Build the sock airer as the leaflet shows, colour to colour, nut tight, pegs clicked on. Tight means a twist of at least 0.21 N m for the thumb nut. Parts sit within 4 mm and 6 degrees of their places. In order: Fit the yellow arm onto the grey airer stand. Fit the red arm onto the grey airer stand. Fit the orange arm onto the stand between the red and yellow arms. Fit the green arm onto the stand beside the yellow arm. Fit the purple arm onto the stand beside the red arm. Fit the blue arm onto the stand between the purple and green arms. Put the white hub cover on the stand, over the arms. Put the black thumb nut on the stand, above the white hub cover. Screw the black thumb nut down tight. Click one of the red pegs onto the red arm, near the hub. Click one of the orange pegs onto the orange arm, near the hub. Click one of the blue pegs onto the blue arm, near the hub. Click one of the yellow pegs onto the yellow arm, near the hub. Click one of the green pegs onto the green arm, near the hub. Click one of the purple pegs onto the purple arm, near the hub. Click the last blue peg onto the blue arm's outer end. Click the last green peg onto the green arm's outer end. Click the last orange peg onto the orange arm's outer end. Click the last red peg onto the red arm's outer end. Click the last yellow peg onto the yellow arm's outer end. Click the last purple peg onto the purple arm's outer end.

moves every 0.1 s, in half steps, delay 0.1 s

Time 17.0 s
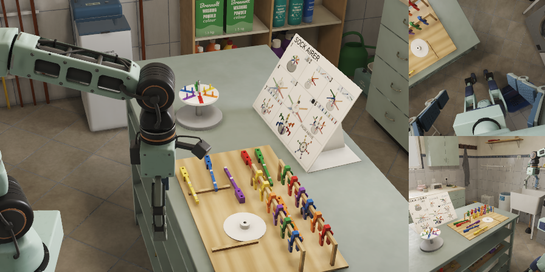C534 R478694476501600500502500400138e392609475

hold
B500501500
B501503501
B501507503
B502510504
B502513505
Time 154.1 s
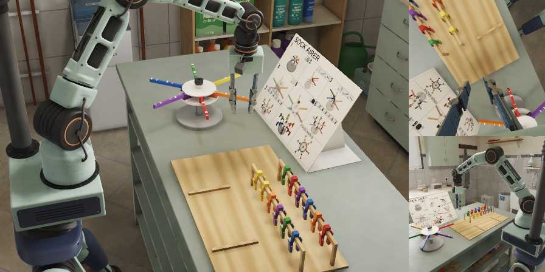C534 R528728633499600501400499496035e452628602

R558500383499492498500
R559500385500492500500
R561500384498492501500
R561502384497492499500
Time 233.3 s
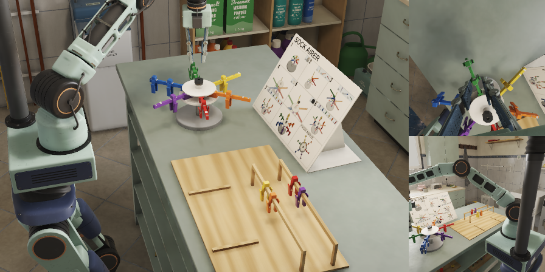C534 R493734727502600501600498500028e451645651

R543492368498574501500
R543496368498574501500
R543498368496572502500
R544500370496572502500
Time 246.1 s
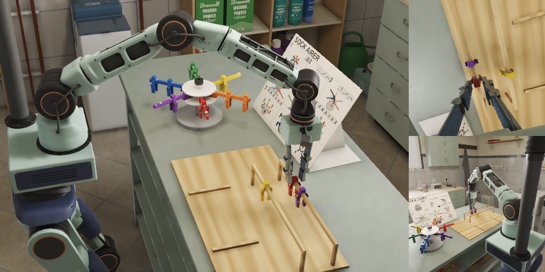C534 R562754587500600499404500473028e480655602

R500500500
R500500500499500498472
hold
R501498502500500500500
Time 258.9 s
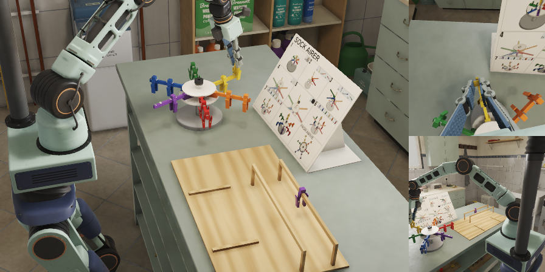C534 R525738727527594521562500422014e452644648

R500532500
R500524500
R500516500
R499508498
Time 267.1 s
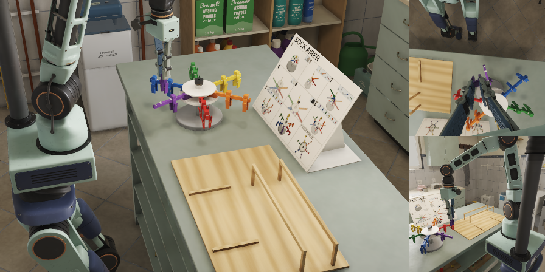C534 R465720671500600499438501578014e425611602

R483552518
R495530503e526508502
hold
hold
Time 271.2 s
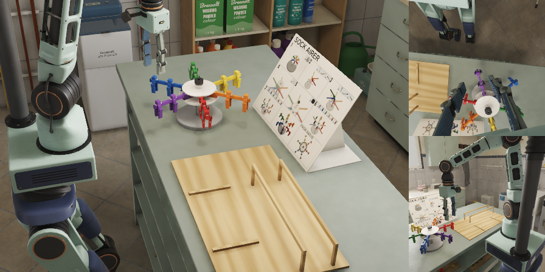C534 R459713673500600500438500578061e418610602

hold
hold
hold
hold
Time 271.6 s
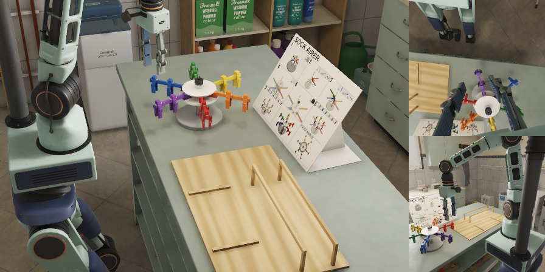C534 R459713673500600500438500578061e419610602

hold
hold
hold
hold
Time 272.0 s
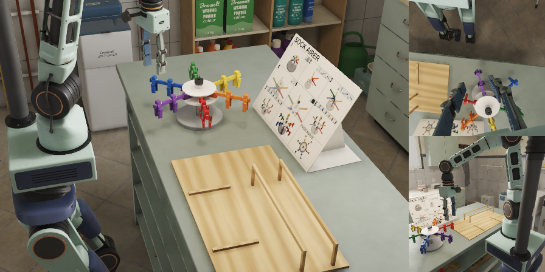C534 R459713673500600500438500578061e419610602

done
